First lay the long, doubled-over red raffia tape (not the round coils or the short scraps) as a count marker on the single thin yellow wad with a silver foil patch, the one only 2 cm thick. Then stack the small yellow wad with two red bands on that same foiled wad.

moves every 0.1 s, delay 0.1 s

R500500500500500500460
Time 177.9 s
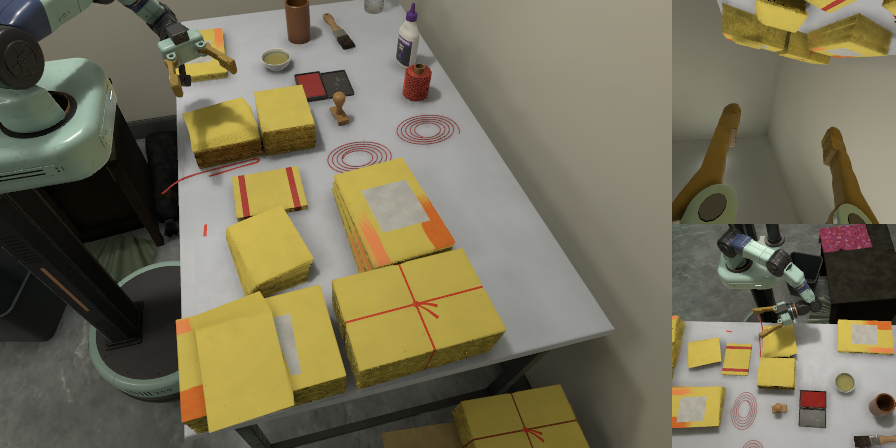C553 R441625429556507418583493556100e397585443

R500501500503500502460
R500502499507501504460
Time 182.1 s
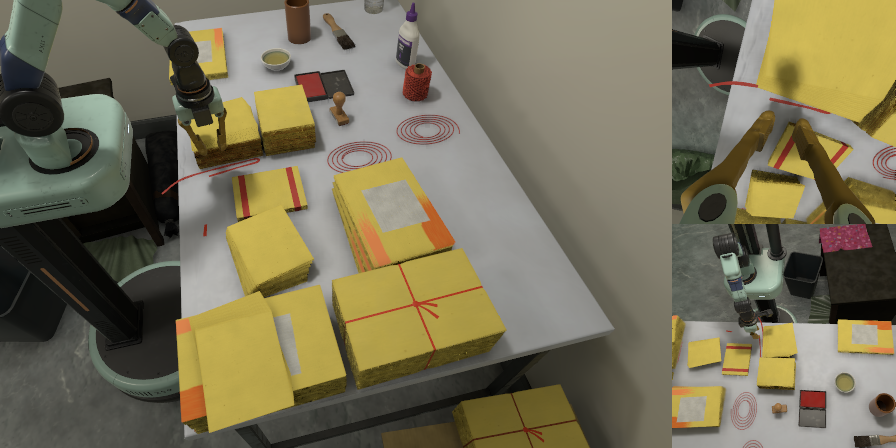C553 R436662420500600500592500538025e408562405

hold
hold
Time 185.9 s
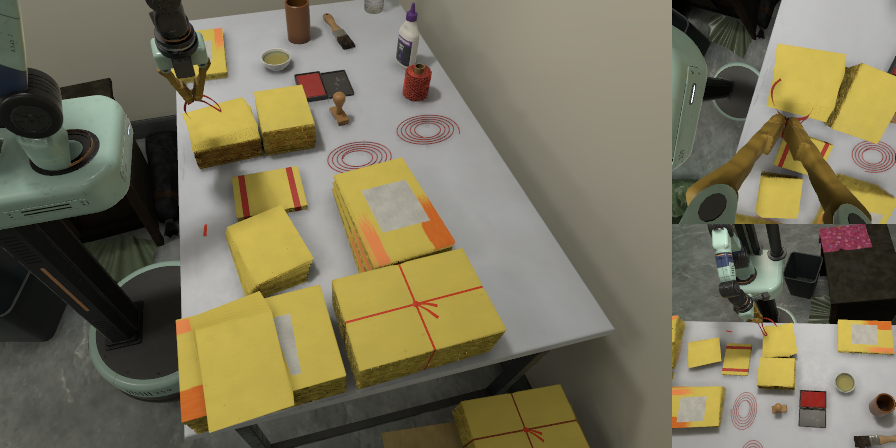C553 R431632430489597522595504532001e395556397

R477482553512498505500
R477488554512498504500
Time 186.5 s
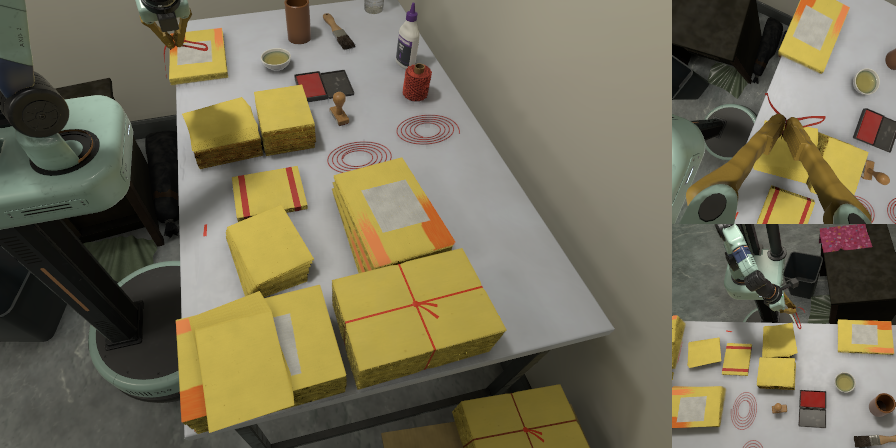C553 R417624463480588542593502538001e394557403

R475509552510499503500
R475512551509500502500
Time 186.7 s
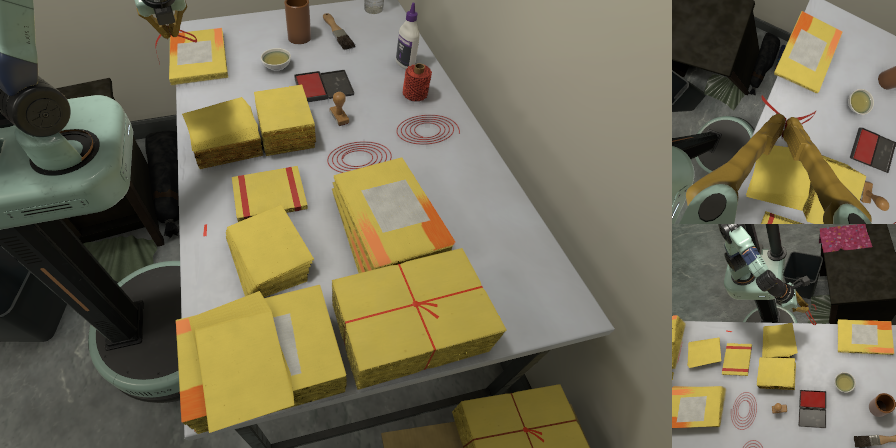C553 R411625474478585548592502539001e395558407

R474516550509501502500
R474518547509501502500
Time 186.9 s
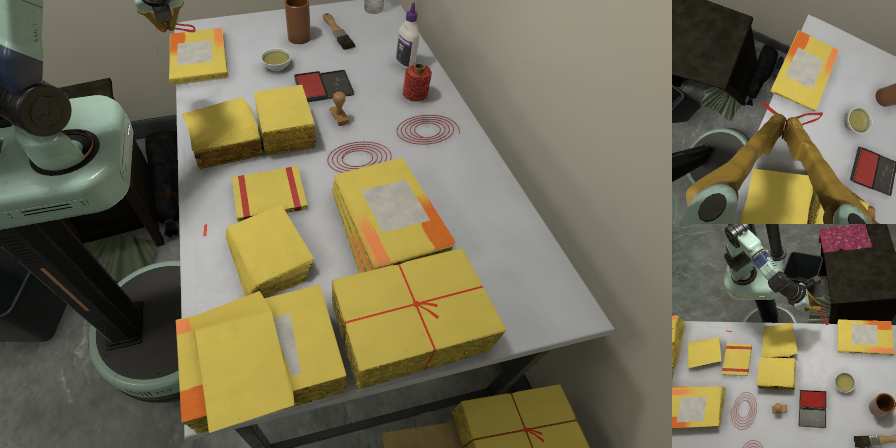C553 R406628484477582552592501539001e395561413

R477519541507502502500
R481520534506502502500
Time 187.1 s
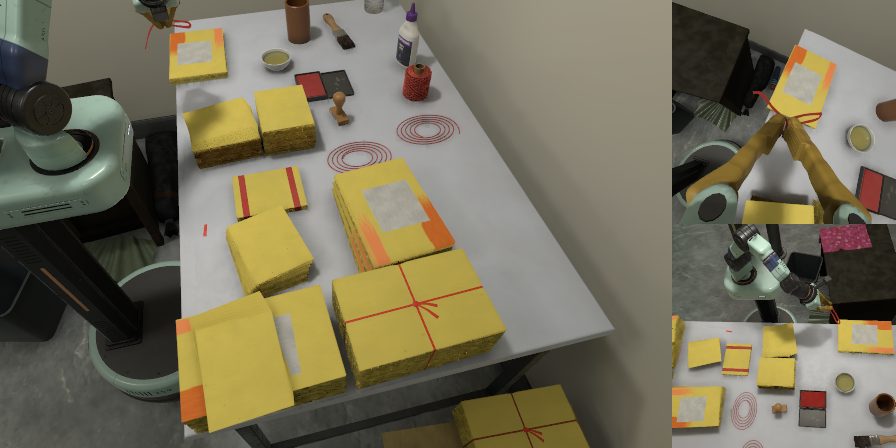C553 R401632494476579557592500539001e395564419

R488521525505502502500
R496524516
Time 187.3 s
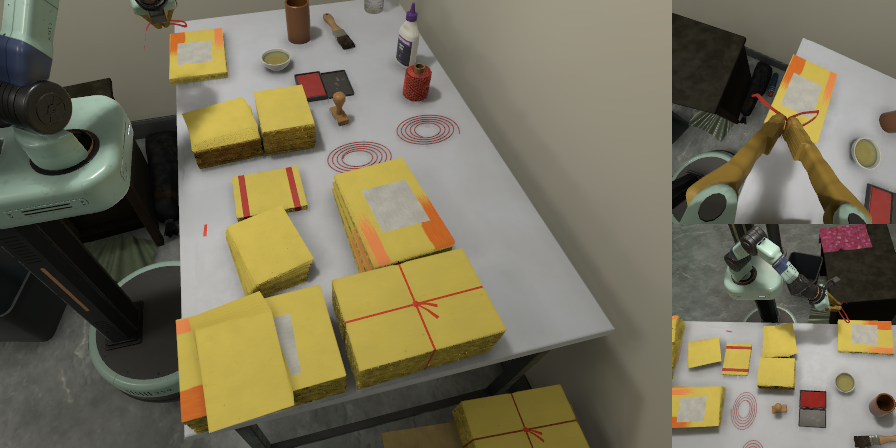C553 R397636502476576560593500537001e395568424

R505530511502498501500
R512537509501496500500
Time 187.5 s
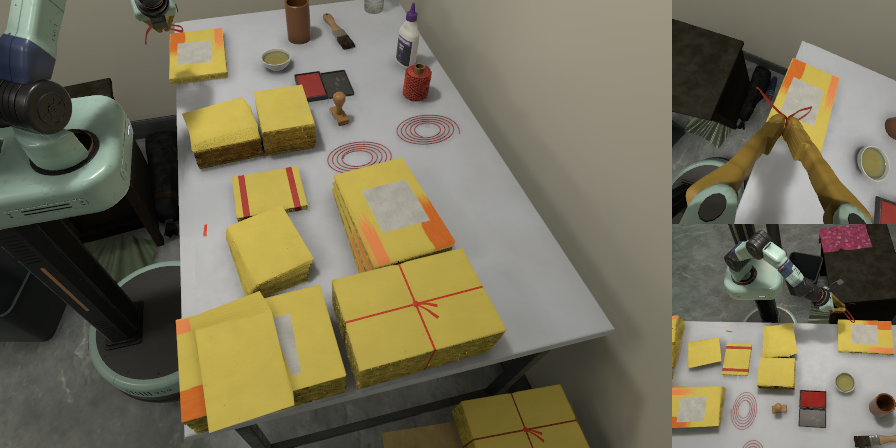C553 R395641505476575562593500537001e395571428

R518540510501495500500
R520540511501495500500
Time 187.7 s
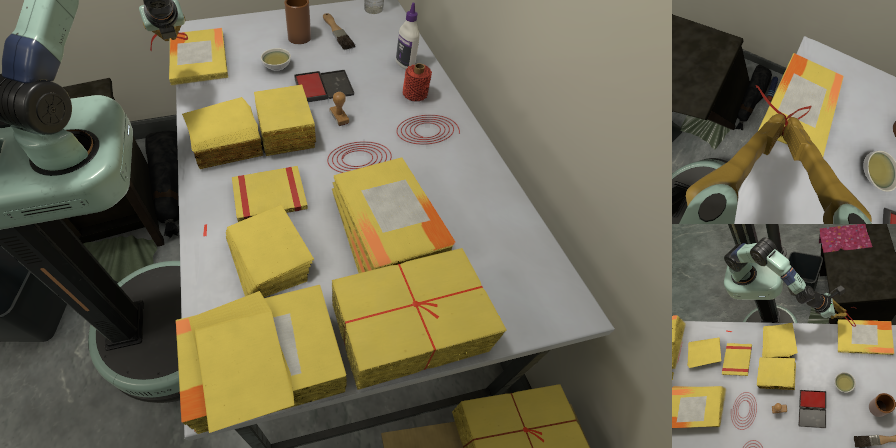C553 R397649507474575561592500539001e398577432

R521538512500495500500
R521535511500496499500
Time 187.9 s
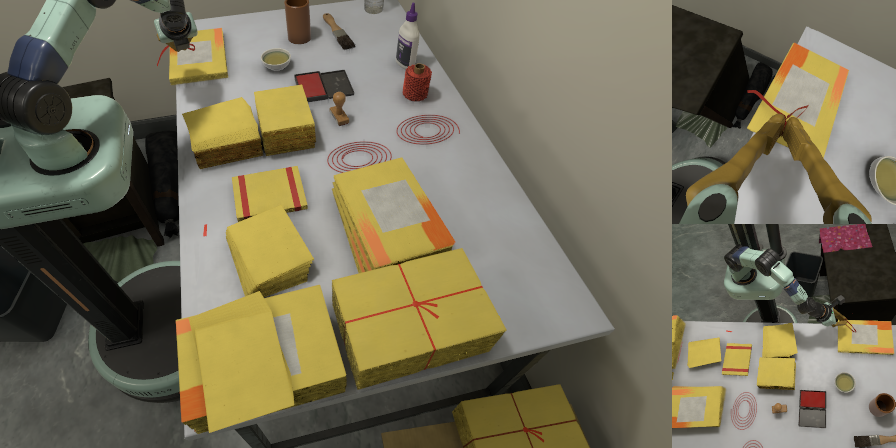C553 R401657510471574560590501543001e402585435

R518528509501497499500
R513521507501498500500
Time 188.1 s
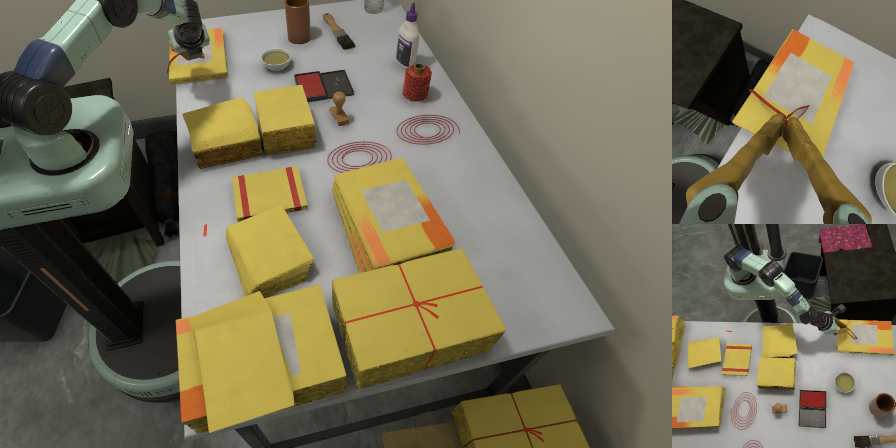C553 R406665512469575559589501546001e405595438

R508512504
R503504501500500499500
